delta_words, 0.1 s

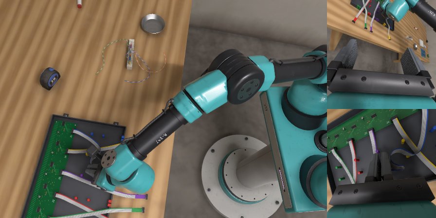R -123 942 168, -71 69 18, 33 10 94, 5. L 256 739 -46, -80 44 41, 15 -52 84, 94. Camera 1010, 10 92 38, 99 -10 0

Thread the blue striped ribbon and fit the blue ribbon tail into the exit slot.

R right 4 up 6 near 3 ccw 9 tipleft 3 close 1
